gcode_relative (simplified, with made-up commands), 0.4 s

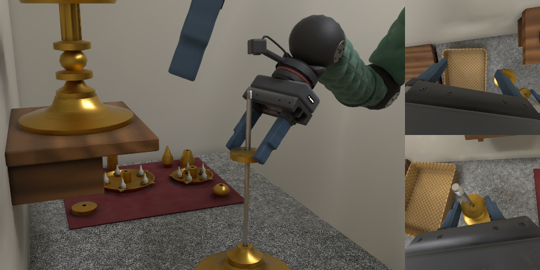R 666 -102 990, 62 26 -74, 39 -92 0, 54. L 803 142 1154, 35 5 -93, -19 -97 -13, 110. Base. Camera 876 545 1205, -20 -94 -27, -98 21 0

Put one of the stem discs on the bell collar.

T1 G91 G1 X-0.9 Y0.1 Z-84.3 A0.0 B0.0 C0.0 S44.2
